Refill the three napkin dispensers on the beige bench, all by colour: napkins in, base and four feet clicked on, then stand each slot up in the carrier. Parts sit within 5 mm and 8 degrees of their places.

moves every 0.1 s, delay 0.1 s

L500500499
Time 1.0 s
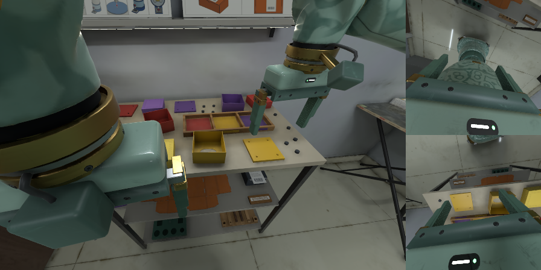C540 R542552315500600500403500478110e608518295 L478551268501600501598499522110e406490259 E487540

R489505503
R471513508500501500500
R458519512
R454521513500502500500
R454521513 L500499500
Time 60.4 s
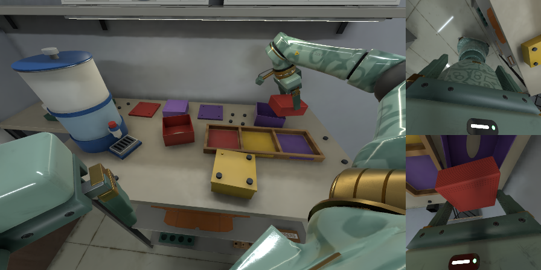C543 R586578381550586504492500600100e601531321 L465550257500600501582499558110e402489221 E465543

R441500491499498501500
R441500491499498501500
R442500491500497501500
R442500490
R441501490500498501500e459490515
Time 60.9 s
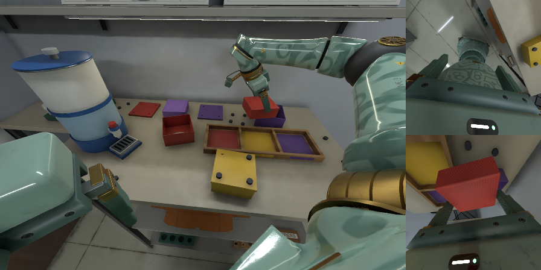C543 R556577377550586506488500599100e586525330 L465550257500600501582499558110e402489221 E465543

R441501490499498501500
R441500491500497500500e452490511
R441500490500497501500
R441500490500497501500
R441500490
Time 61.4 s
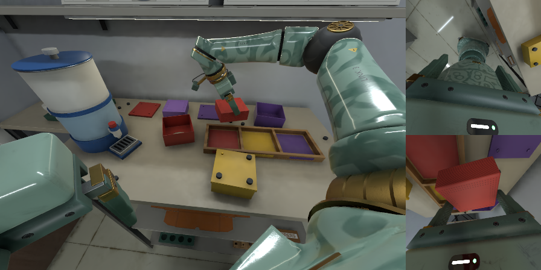C543 R527577372550586508484500599100e563520336 L465550257500600501582499558110e402489221 E465543

R441501490500498501500
R441501490500497501500
R442500491500497501500
R442500491
R445500491500498501500
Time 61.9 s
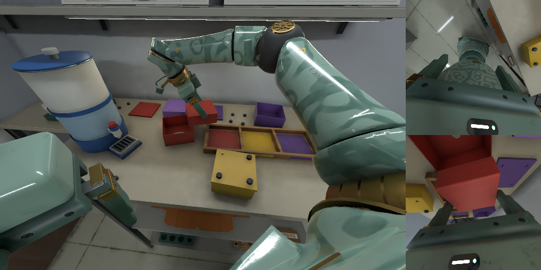C543 R497577368550586510480500598100e536520335 L465550257500600501582499558110e402489221 E465543

R449501491500497501500
R464501493
R483501496
hold
hold
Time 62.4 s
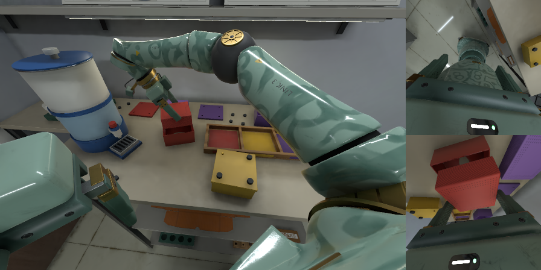C543 R476578364549586512477500597100e515523328 L465550257500600501582499558110e403489221 E465543

hold
hold
R502503495501500496500
R503506491502501493500
R502508492502501494500
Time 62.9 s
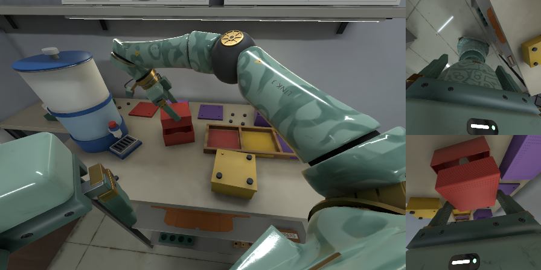C543 R476578364550586512477500597100e514523328 L465550257500600501582499558110e402489221 E465543

R500508497
R499505499
R496502499
R497502499499500502500
R501505499499500505500
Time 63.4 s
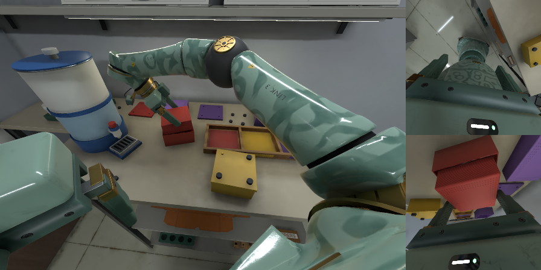C543 R476582362555583513478499598100e512525327 L465550257500600501582499558110e402489221 E465543

R504506500498500506500
R504505501499500506500
R501503500499500504500
hold
R500499499
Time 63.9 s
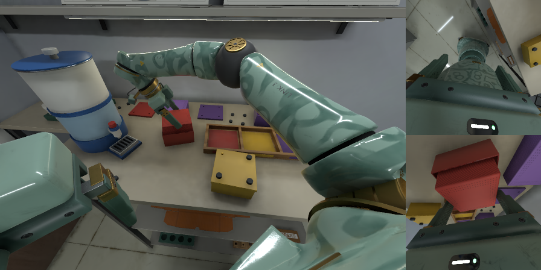C543 R476584362547587511478499598100e517526331 L465550257500600501582499558110e402489221 E465543

hold
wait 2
R501505499e502506502
R501510499e501510503
R501513500
R501512500500500500510
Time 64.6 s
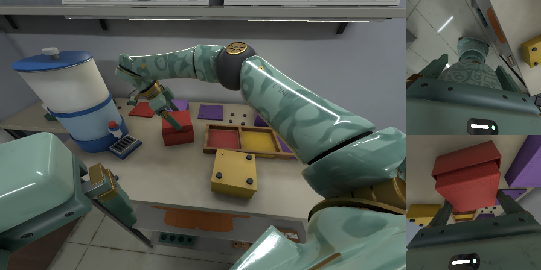C543 R477587362547587511478500598100e518528331 L465550257500600501582499558110e402489221 E465543

R500507500
hold
hold
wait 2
R500493500
R502485498500499500500
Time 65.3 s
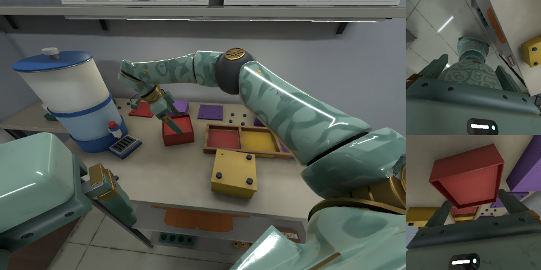C543 R477590362547587511478500598110e518531332 L465550257500600501582499558110e402489221 E465543

R508482487498493502500
R514485475496488505500
R518488469495485506500
R519488468494484506500
R518488468494484506500
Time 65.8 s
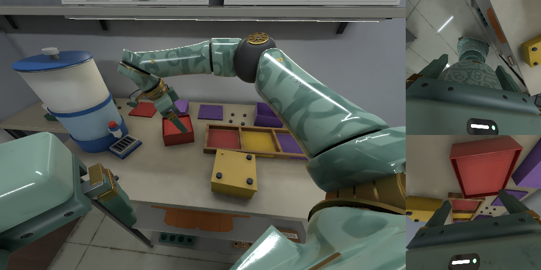C543 R481583354541590514464502593110e529524335 L465550257500600501582499558110e402489221 E465543

R518488467494484506500e534500506
R518488467493484505500e531500504
R518488467493484505500
R518488467493485506500
R518488467494485506500
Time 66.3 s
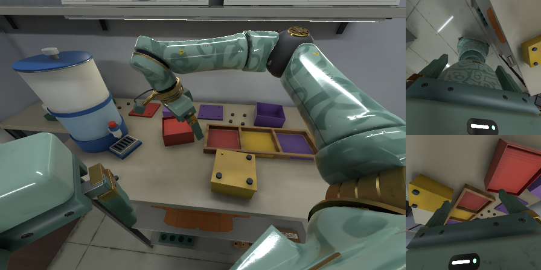C543 R490577338527595514438506578110e547523337 L465550257500600501582499558110e402490221 E465543

R518488467494484506500
R518488466493484505500
R518488466493484505500
R518488467494484506500
R518488467494484506500
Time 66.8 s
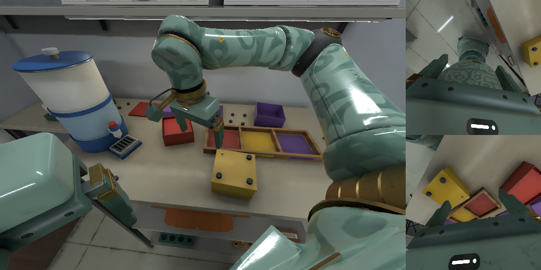C543 R499571321513599509418505557110e560523337 L465550257500600501582499558110e402490221 E465543

R518488466493484505500
R518488467493485505500
R516489470494486505500
R510493481496491503500
R504497492
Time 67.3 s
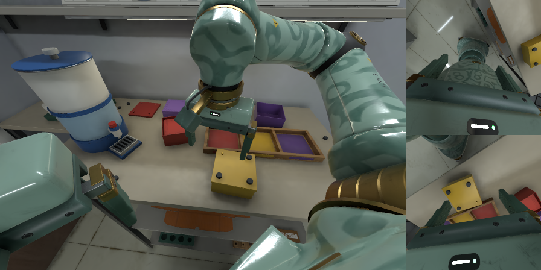C543 R508565304501600502405500533110e570524335 L465550257500600501582499558110e402490221 E465543

hold
hold
hold
B501501500
B504504500
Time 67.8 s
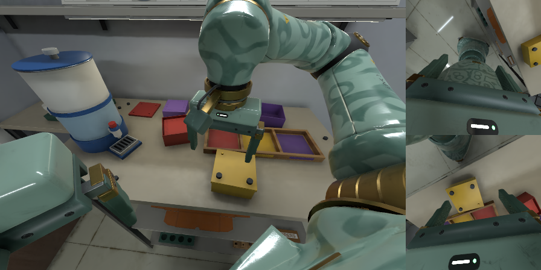C543 R509564303500600500404500530110e571524335 L465550257500600501582499558110e402489221 E465543

B507507501
B510510501
B512513501
B514515501
B517518502
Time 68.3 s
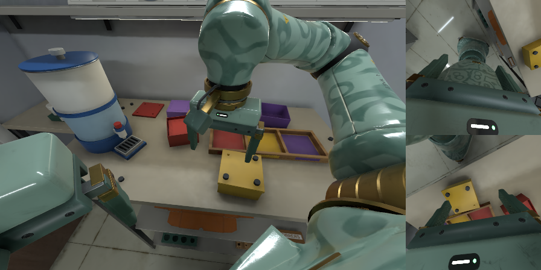C543 R509564303500600500404500530110e571524335 L465550257500600501582499558110e402489221 E465543

B519520502
B521522502
B523524502
B525526502
B526527502
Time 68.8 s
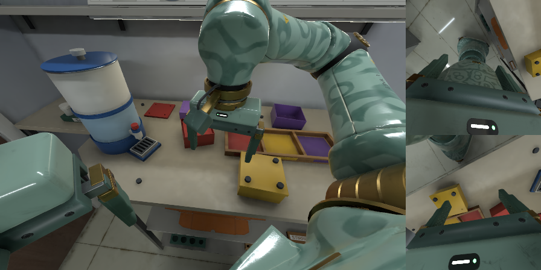C543 R509564303500600500404500530110e571524335 L465550257500600501582499558110e402489221 E465543

B527529503
B528530503
B529530502
B529530502
B529530503
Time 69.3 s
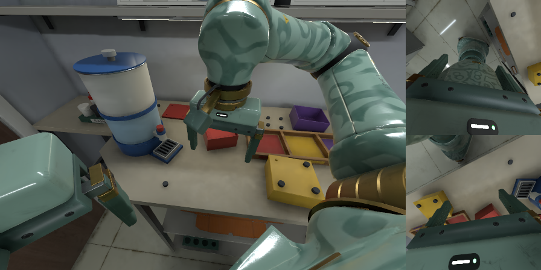C543 R509564303500600500404500530110e571524335 L465550257500600501582499558110e402489222 E465543

B528530503
B528529503
B527528502
B526527502
B525526502
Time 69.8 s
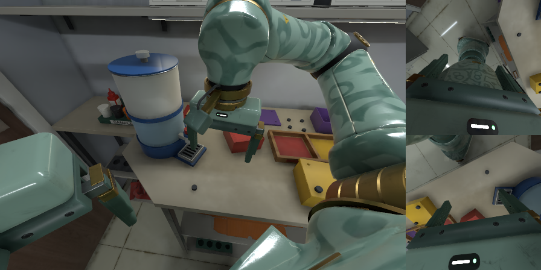C543 R509564303500600500404500530110e571524335 L465550257500600501582499558110e402489221 E465543

B523524502
B521522502
B519520502
B517518502
B515516501
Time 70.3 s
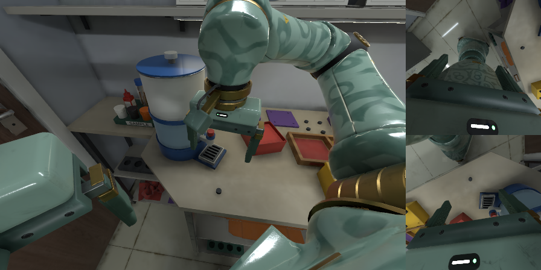C543 R509564303500600500404500530110e571524335 L465550257500600501582499558110e402489221 E465543

B512513501
B509510501
B507507501
B504504500
hold
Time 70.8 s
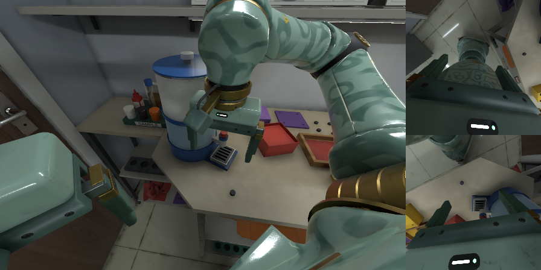C543 R509564303500600500404500530110e571524335 L465550257500600501582499558110e402489221 E465543

hold
hold
hold
hold
R519495498496506502492
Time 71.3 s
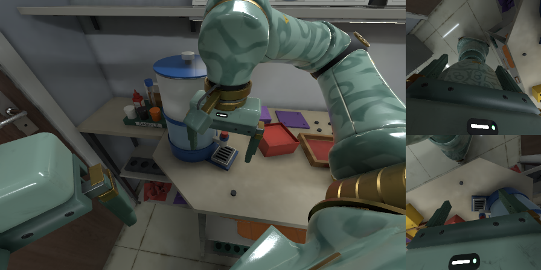C543 R509564303500600500404500530110e571524335 L465550257500600501582499558110e402489221 E465543

R539491498492513503500
R552492500491517504500
R553497504493518503500
R552504510496519502500
R550510516498520501500
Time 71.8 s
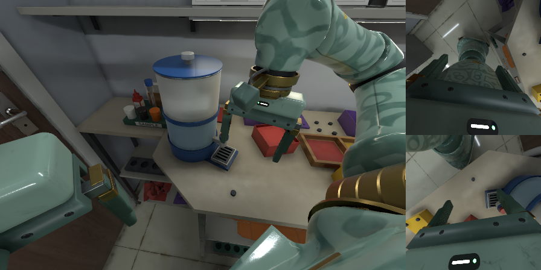C543 R527562303494599490413500549102e596531325 L465550257500600501582499558110e402490221 E465543

R546516524499520500500
R539521531500520499500
R527524538499520500500
R517525544498520502500
R506524549498519503500
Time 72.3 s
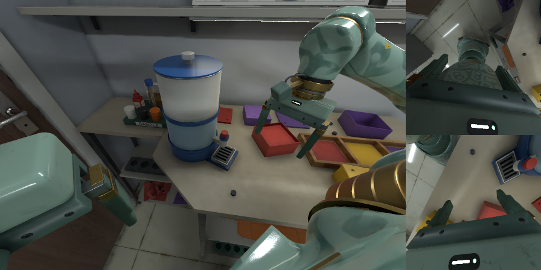C543 R548570317488599490436500577102e618542301 L465550257500600501582499558110e402490222 E465543

R497523551498518505500
R487520552497518506500
R480518552497517507500
R474515551498516507500
R472513550500515506500
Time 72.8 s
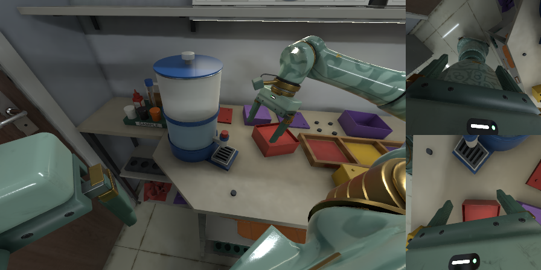C543 R545581342476596489463501593102e615541306 L465550257500600501582499558110e402489221 E465543

R470512549500515505500
R468511548500514503500e471496532
R466511548501514500500e465495532
R466510548502514497500e459495533
R466511546502513494500e454497532
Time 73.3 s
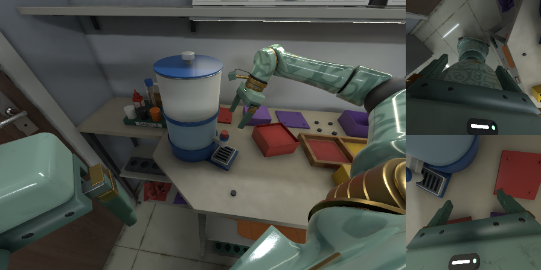C543 R530588367468594495488501599102e601540322 L465550257500600501582499558110e402489221 E465543

R467511545501512491500e446495531
R468511543501512488500
R470511539501511485500
R475511534500510483500
R479510529499508483500
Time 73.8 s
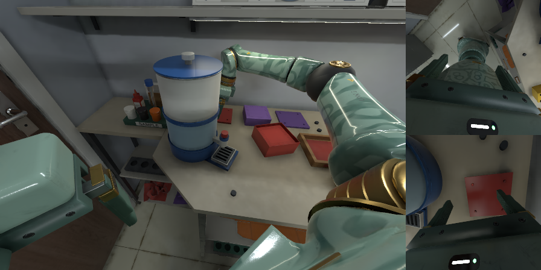C543 R514594390484599500510501600102e572538337 L465550257500600501582499558110e402490222 E465543

R487505517500505489500
hold
hold
hold
hold
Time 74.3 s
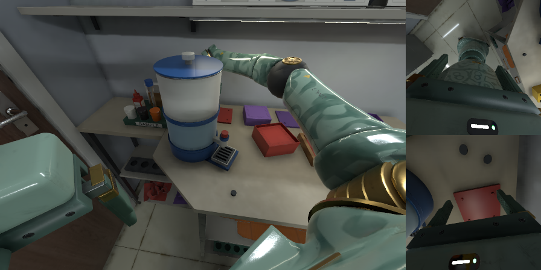C543 R508597397500600500518500598102e552537340 L465550257500600501582499558110e402490222 E465543

R499500500
R501501501
R505508503500501500500
R508516505500502500500
R506516504
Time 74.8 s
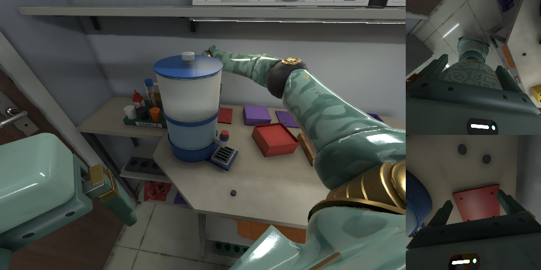C543 R509598398500600500518500598102e552538340 L465550257500600501582499558110e402490222 E465543

R502510501500501500500
R500505499
R500504499
hold
hold
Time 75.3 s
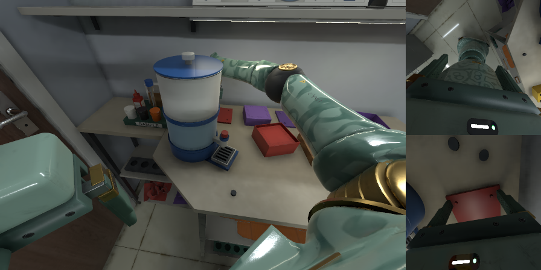C543 R511603399500600500520500598102e552541340 L465550257500600501582499558110e402490222 E465543

R500502500
R500501500500500500480
hold
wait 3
R500501500499500500493
R500501500499500500504
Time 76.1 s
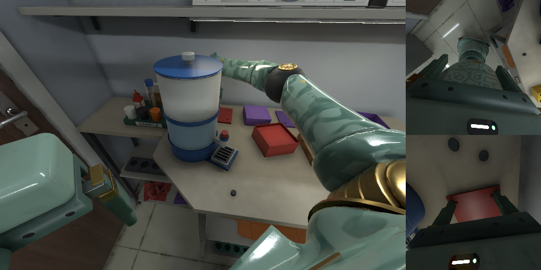C543 R510603399500600500520500598087e551541340 L465550257500600501582499558110e402490222 E465543

hold
hold
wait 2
R500493499
R502483497
R510469490500497500500
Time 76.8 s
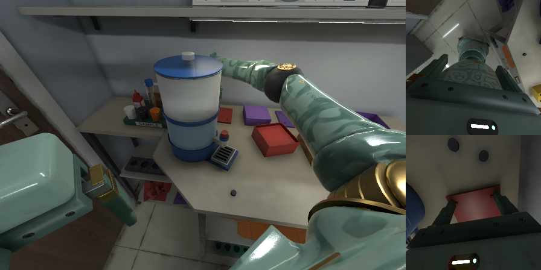C543 R510603399500600500520500598087e551540340 L465550257500600501582499558110e402490222 E465543

R519462481500494500500
R528465472500492500500
R534473466500492500500
R538482462499492500500
R540488461499492499500
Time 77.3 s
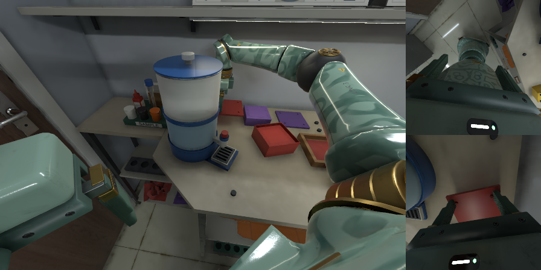C543 R521587389500600501510499600087e571532337 L465550257500600501582499558110e402490222 E465543

R540493460499492499500
R540496460499492500500
R541498459499492500500
R541499459499492499500
R541500459499492499500
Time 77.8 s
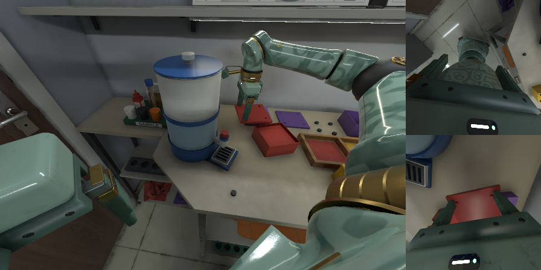C543 R541583369499600501495499600087e598534324 L465550257500600501582499558110e402490221 E465543

R539500460499492499500
R535500465499493500500
R528500471499494500500
R516500483
R506500493
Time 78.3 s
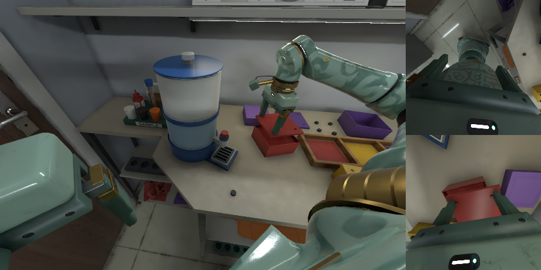C543 R559583351499600501483499598087e615544307 L465550257500600501582499558110e402490222 E465543

hold
hold
R496502498498499498500
R491505495497499497500
R488507494496500496500
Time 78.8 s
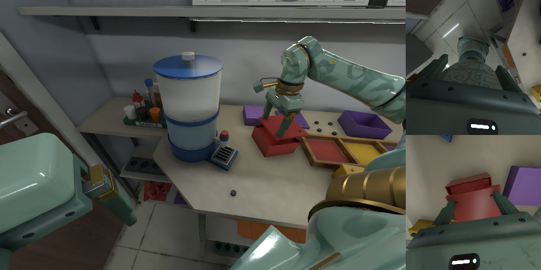C543 R560584349501600499481501598087e615544306 L465550257500600501582499558110e402490222 E465543

R488507495497500497500
R493507497498500498500
R497506498
R500505499
R501504499
